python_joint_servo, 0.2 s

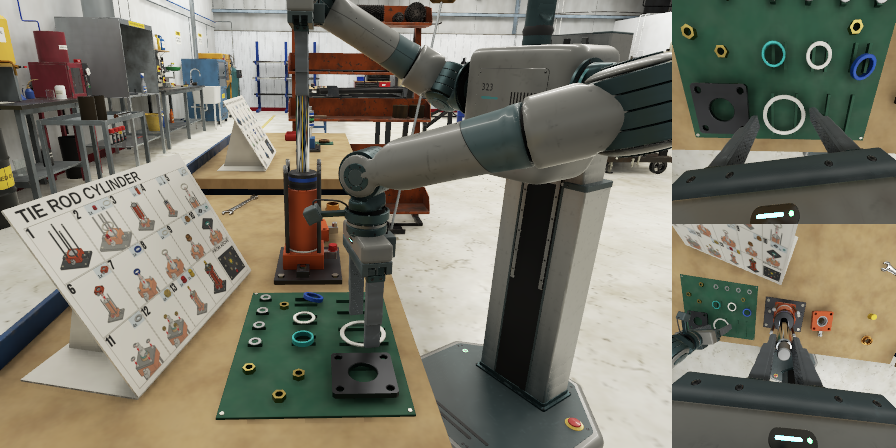R joints 125 32 -102 95 -60 95 -89, 576 -159 395, 0 0 -100, -50 -87 0, 27. L joints 93 30 -110 94 -89 71 -136, 631 156 30, -1 0 -100, -34 -94 0, 90. Torso joints 642. Base. Camera 1016 679 430, -50 -80 -33, -85 53 1
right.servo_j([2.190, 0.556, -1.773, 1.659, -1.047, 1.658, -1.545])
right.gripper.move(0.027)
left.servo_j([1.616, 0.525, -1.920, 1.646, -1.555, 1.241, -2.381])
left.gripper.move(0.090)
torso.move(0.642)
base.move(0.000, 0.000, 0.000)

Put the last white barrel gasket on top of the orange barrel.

right.servo_j([2.150, 0.573, -1.798, 1.722, -1.086, 1.599, -1.517])
right.gripper.move(0.017)
left.servo_j([1.601, 0.523, -1.929, 1.646, -1.578, 1.223, -2.372])
